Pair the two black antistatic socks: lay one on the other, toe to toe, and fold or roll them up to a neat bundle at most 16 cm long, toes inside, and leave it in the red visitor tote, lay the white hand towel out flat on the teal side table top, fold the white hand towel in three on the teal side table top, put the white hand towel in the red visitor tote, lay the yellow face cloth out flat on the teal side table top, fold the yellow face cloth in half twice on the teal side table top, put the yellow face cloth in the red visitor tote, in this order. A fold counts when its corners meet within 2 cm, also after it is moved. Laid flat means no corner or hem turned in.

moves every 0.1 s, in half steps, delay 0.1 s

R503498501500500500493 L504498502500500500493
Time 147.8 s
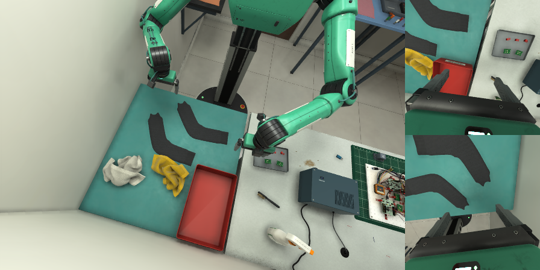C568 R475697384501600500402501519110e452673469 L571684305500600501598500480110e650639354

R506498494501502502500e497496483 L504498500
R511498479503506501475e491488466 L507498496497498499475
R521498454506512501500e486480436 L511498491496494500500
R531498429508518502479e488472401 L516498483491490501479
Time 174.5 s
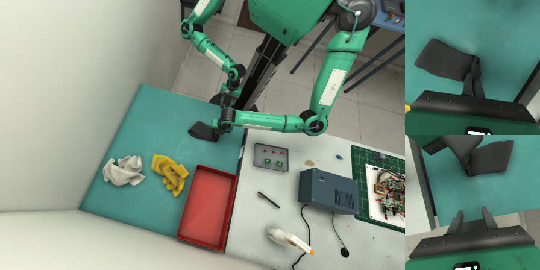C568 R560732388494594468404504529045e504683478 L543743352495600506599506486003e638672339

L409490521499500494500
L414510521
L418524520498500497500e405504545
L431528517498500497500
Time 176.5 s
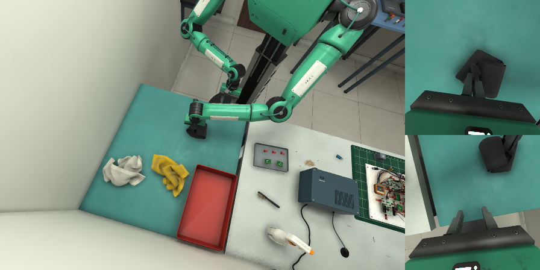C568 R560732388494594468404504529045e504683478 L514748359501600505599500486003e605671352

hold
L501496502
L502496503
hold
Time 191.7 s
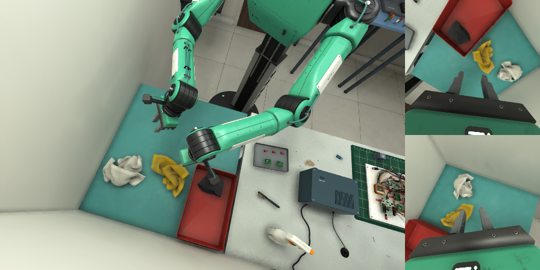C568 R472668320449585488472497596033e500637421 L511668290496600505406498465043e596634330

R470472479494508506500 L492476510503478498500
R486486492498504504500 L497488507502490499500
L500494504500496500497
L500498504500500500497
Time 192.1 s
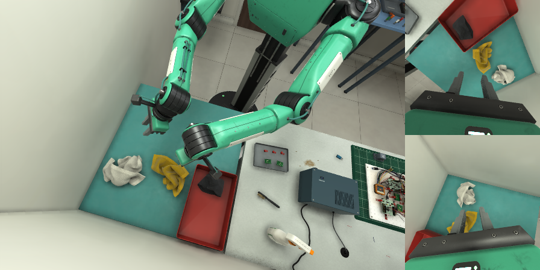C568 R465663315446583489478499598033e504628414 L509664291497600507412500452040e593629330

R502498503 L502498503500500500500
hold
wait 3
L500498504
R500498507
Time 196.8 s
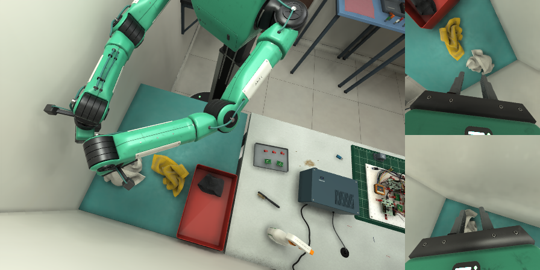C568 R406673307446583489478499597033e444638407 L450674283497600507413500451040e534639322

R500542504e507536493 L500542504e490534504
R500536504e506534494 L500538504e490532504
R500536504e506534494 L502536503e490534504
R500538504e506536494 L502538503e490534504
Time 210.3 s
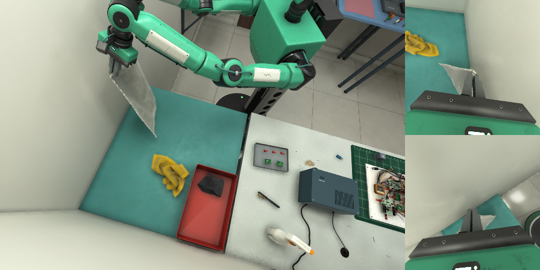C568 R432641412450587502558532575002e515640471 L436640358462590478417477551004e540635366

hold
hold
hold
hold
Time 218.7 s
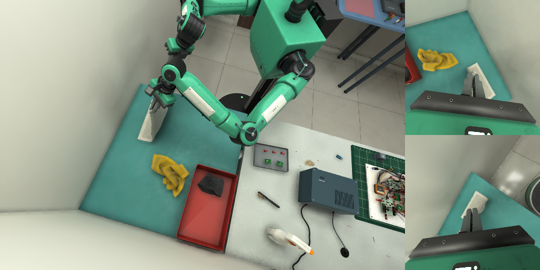C568 R485676404459591507582533547002e505659487 L471680342459588476438492578004e568676319

R578592489508510479500e504488491 L579588491508508486500
R577592492508510479500e505472492 L579588491508508486500
R577592492509510480500e508474486 L578588489506506487500
R576588490509510480500e509504476 L576584490506506487500
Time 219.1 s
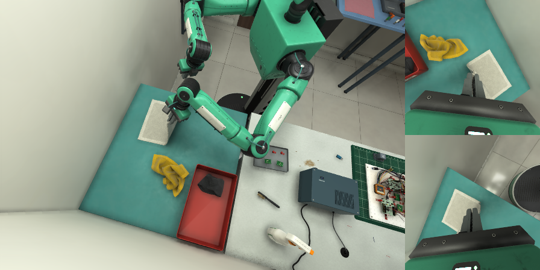C568 R499694401471595515588520543002e506656486 L486698340465592481441494580004e579684312

R576590490507508481500e509540469 L576584490508506486500
R580588488504498483500 L581582490508506483500e571524474
R582582489499488484500 L582576489508504483500
R587576488496478486500 L587570488507500481500
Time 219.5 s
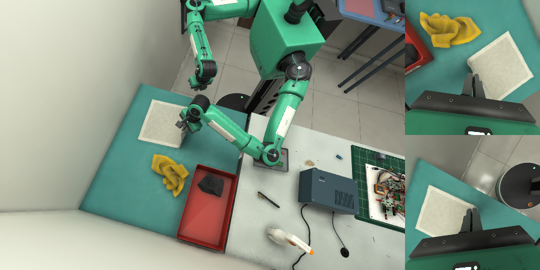C568 R516713398484597520590507542002e508661480 L503716337475596488443495582004e595691306

R590578489493472488500 L591572488508500479500
R589576487491468489500 L591568488510500478500
R590576486491468489500 L591568488510498478500
R591574488492468491500 L591568488510498478500
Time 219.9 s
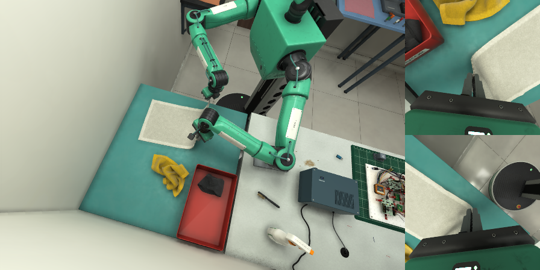C568 R535731395489599512580502560002e509673477 L522731334490599494442499582004e611692301

R589572487492470491500 L589566487508500479500
R584568488493476493500 L584560488506500482500
R578560489494482494500 L578554489504500488500
R564548493496490498500e522530475 L566544492503500493500
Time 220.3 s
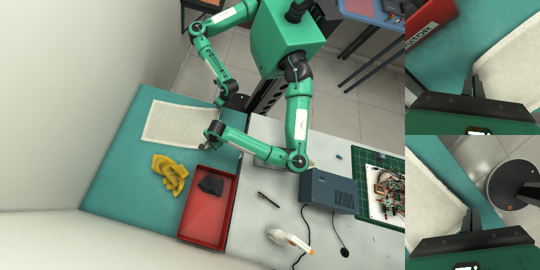C568 R556748392493600504566501576002e515687471 L542747330504600500442502581004e628689298

R547540496e518520479 L548536494
R525526499 L527524498499500498500e519502500
R510516501 L512516500
R503508501 L504506502
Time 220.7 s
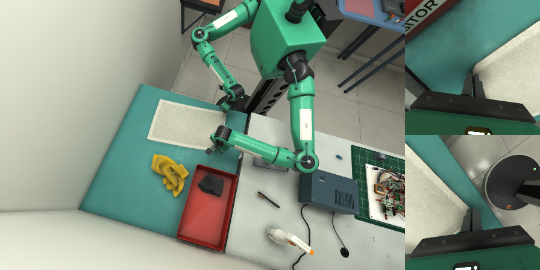C568 R562754391493600504564501577002e517690468 L549753329506600501442503581004e633687298

R501502502
hold
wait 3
R499498503 L498498501
hold
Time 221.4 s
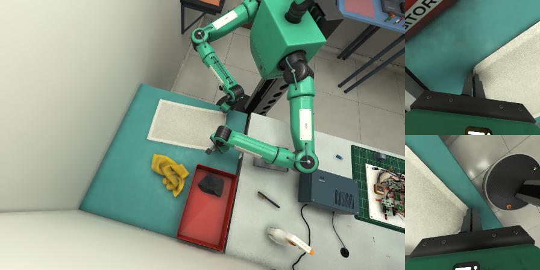C568 R562755391493600504564501576002e518691468 L549754329506600501442503581004e634687298

R499498503 L498498501
hold
hold
hold
R502498503500498500534 L501496502500500500532
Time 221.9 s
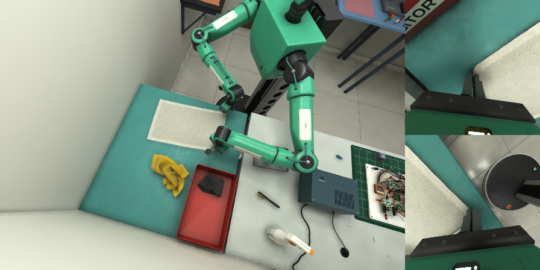C568 R562755391493600504564501576002e517691468 L549754329506600501442503581004e633688298

R502496503 L501494502
R501496502500500500500
R501496502 L502494503
hold
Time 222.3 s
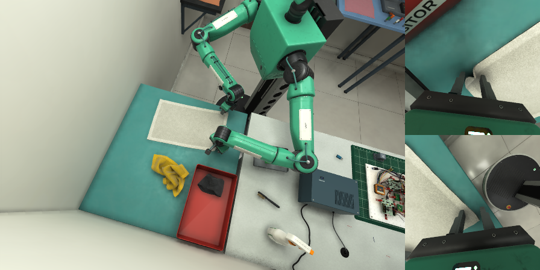C568 R562754391493600504564501577036e517691468 L549753329506600501442503581036e633688298

hold
hold
R506500506500496500500 L503502498
R512502509500492500500 L509506492
R525502513499490498500 L518506484
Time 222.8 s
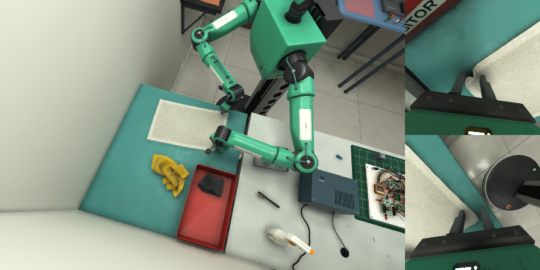C568 R563754392494600504563501578036e517691469 L549754328506600501442503581036e634687298

R533498519497488499500 L523498476500498500500
R532478520498492501500 L520476476
R519454519500492500500 L509454480500498500500
R487436513502484499500e481458512 L482438494500494500500
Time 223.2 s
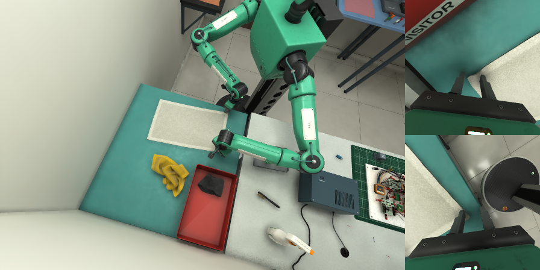C568 R568753395493600502557502582036e517691469 L553753324506600501441502581036e638683297

R452432511502472499500 L453434508501488502500
R423438508499460498500 L426440518501484502500
R405452510498450497500 L412452522498480501500
R399462511499446498500 L404462524498478501500
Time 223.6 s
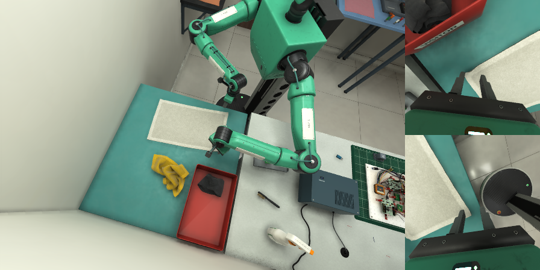C568 R559740396494600501540501592036e512681474 L544740324505600502435501576036e631685297

R399468511499446498500 L404470524499478503500
R401480507501446497500e481472542 L406480523499480503500
R399490508502446499500e485478540 L406490523499480503500
R398496510502446499500e489488535 L404496524499478503500
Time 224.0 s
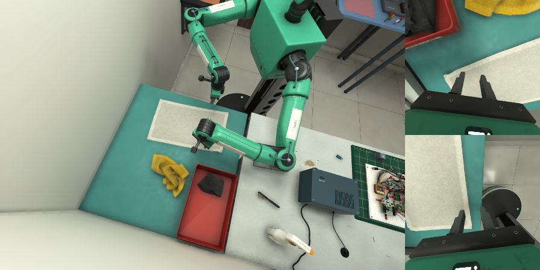C568 R537734398496600499501501600036e506675486 L523734329504600503424501564036e610694302

R400498510501446497500e491494531 L406498523499478503500
R400498510499446498500e492492529 L404498524498480504500
R399498511500446500500 L404498524498480504500
R400498510500444500500 L405498521498478504500
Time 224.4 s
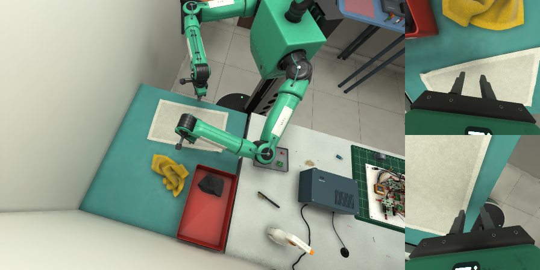C568 R512733400499600498457501590036e504672495 L499733334502600502413500550036e585698314

R402500509497444499500 L407500520497478502500
R403508511496446500500 L407508520495480503500
R404516513495446503500e500508504 L407516520493480504500
R406522511492446505500e500508504 L408522519490480504500
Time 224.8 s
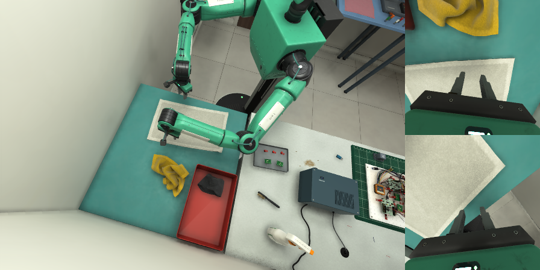C568 R490735402501600496425503566036e503673497 L478735339500600500407500536036e567696326

R407524513491446508500 L410526518488480503500
R412526514491450508500 L413528516488482503500
R419524513491454508500 L420524515489484505500
R440518509494464506500 L441518511492488505500
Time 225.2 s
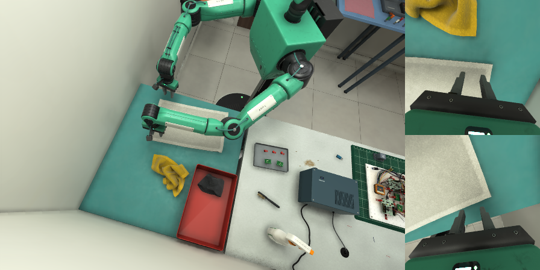C568 R472740404499600490407503537036e503675497 L461740342500600494403502523036e555692339

R464510506497476507500 L464512506493492504500
R485502502498488504500 L485504502495496503500
hold
hold
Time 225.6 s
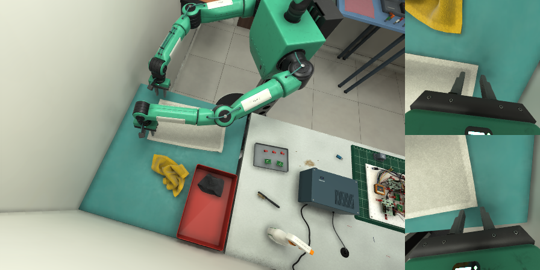C568 R463743405498599487402501518036e504677497 L451743344499599489401501517036e546688350

hold
R501500502
hold
hold
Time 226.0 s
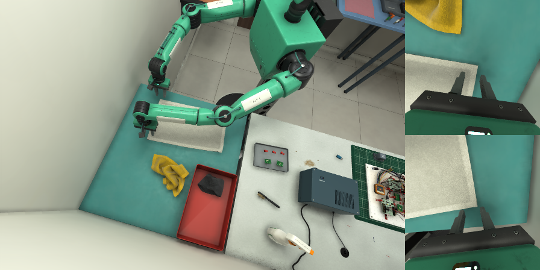C568 R463743405498599487402501518036e504678496 L451743344498599489401500517036e547688350

hold
L504498502
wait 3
R502508499 L503506501
R501520494501498502500 L502520499497498499500
R500538488 L500536496494498501500
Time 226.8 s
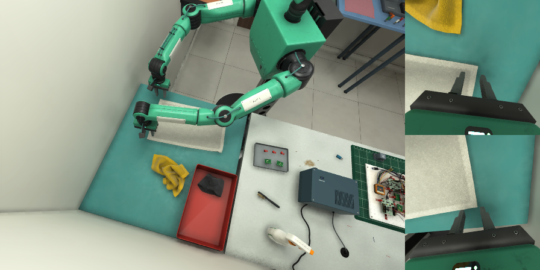C568 R463745405498599487402500518036e504678496 L451745344498599489401500517036e547689350

R498548485498498501500 L500544496494500501500
R497544488e512524469 L501544497494500501500
R500534493e510514478 L502532499
R501520497 L503518501
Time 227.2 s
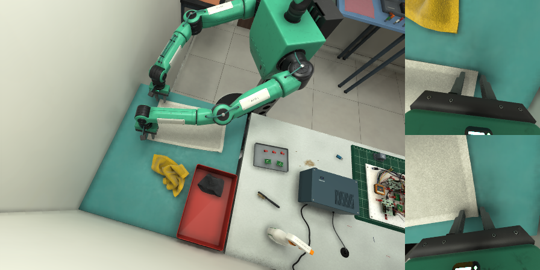C568 R462755401498599487401500517036e506683490 L450755342498599484401500516036e546692354

R503510501 L504508502
L504504502
R501504502
hold
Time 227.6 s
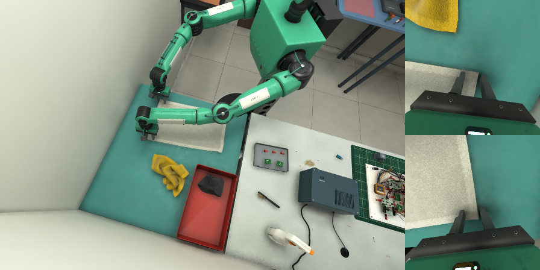C568 R462756401497599487401500517036e507684490 L451756342498599484401500516036e545692354

hold
R506502501500500500491 L508504502500500500491
R510502501500500500482 L511504503500500500482
R510502501 L514504500
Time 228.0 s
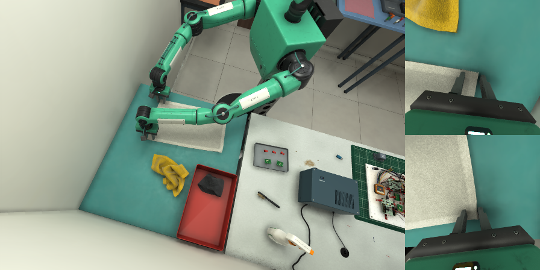C568 R462756401498599486401500517019e507684490 L451756342498599484401501516026e545692354

R512502500501500502491 L512504500501500502491
R512502500 L513504499
R512502500500500500495 L513504499500500500495
R513502502500500500495 L513504499
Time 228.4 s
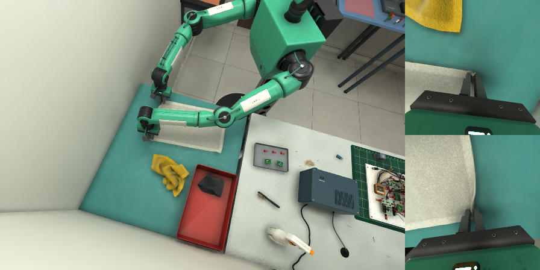C568 R464756401497599487401500517003e506684491 L453756342497599484401500516004e548694350

R513502502 L513504499
L512504500
hold
hold
